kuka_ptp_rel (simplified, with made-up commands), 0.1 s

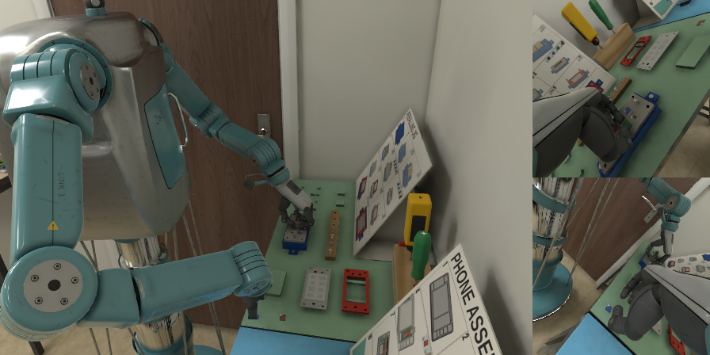R joints 6 54 -39 105 78 -49 -59, 296 -225 28, 0 1 -100, 19 98 1, 7, tips 18 31 107, 18 63 108, 6 43 74. L joints 28 25 -61 96 17 -58 32, 409 59 25, -4 2 -100, -87 50 5, 2, tips 18 -34 106, 19 -60 108, 6 -43 74. Torso joints 459. Base. Camera 328 -820 624, 1 89 -45, 100 -4 -6

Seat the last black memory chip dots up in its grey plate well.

R: GRIP(7.6)
L: PTP_REL {A1 -0.13, A2 0.11, A3 -0.01, A4 0.12, A5 -0.09, A6 0.05, A7 0.06}
L: GRIP(2.1)
